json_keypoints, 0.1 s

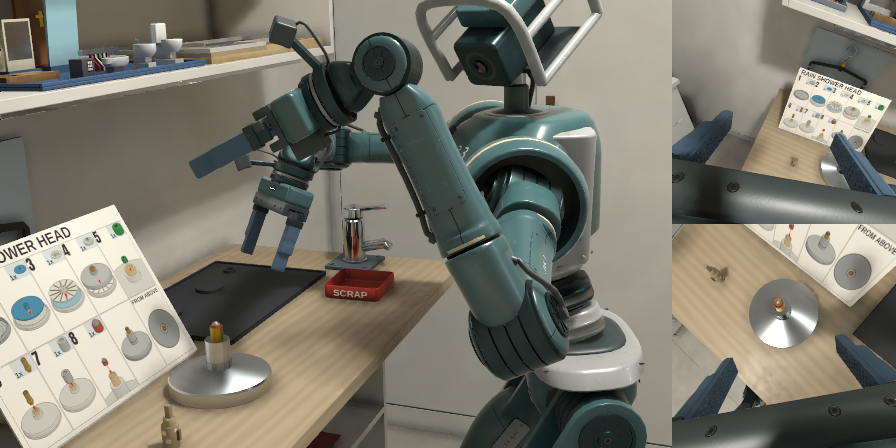R 437 31 208, 35 24 -90, 56 -83 0, 110. L 402 436 446, 88 -17 -44, -17 -98 3, 110. Base. Camera 201 1369 606, 8 -96 -25, -100 -7 -4
{"right": {"points": [394.3, 3.0, 316.2, 400.7, 85.3, 207.7, 472.9, -22.4, 207.7]}, "left": {"points": [296.1, 456.0, 498.4, 390.8, 372.0, 447.4, 413.2, 500.0, 443.8]}, "base": [0.0, 0.0, 0.000]}

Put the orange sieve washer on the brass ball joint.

{"done": true}
